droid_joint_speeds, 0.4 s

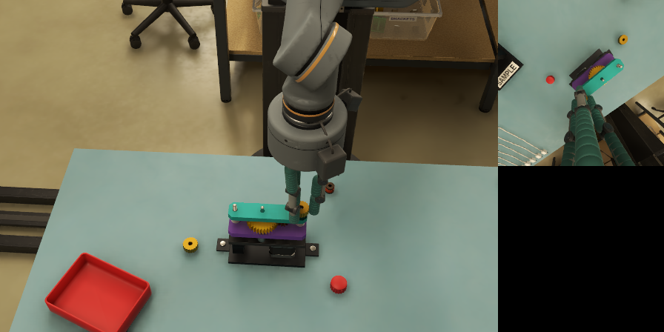R joints 7 -5 36 100 -14 52 -16, 600 -27 119, 0 0 -100, 2 -100 0, 23. Torso joints 817. Base. Camera 1155 -46 857, -65 -7 -76, -8 100 -2

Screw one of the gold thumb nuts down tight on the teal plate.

[-0.27, 0.38, 0.00, 0.00, -0.01, 0.00, 1.96, 0.89, 0.000, 0.000, 0.000, 0.000]
